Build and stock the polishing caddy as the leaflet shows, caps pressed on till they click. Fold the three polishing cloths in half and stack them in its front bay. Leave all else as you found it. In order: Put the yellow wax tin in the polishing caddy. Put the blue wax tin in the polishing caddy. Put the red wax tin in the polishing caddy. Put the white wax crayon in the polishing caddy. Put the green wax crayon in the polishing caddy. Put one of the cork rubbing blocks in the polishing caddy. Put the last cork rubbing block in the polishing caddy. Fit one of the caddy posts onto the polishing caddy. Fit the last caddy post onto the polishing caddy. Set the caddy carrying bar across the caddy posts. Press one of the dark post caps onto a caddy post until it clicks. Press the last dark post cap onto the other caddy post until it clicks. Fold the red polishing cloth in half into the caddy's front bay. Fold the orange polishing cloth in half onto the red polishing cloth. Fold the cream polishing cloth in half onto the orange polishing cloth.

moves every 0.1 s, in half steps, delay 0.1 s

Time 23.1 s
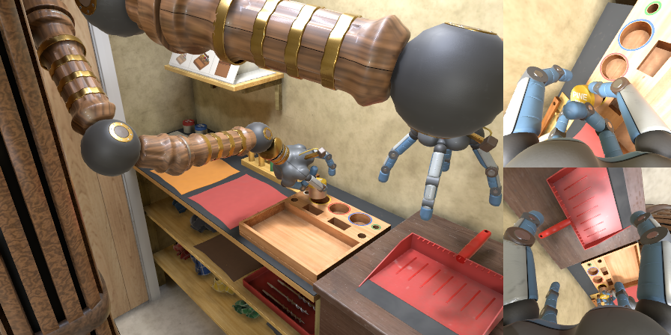C527 R591614442500600500414500551196t500390679i609500679m500609679r391500679e543529350 L542658525564570531538505408049t500517677i550500679m500449686r526500614e426579433

L503504494510500504500
L503504494510500504500
L503502494509500503500
L501500496509500503500
L501500496509500503500
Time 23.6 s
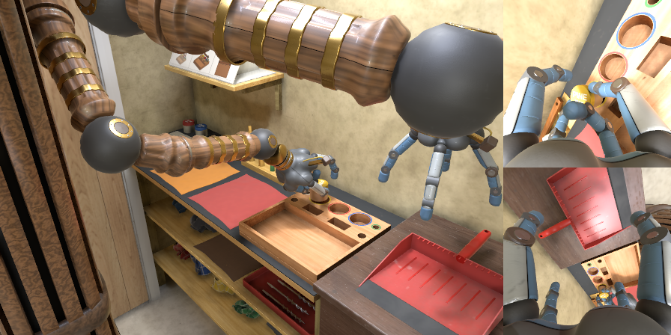C527 R591614442500600500414500551196t500390679i609500679m500609679r391500679e543529350 L544659524562570537538515409049t500517677i550500679m499449686r526500614e427577431

L500500494e506494500
L498500496504500501500e500502503
L499500499e499506504
L497500500503500500500e497508506
Le500504503
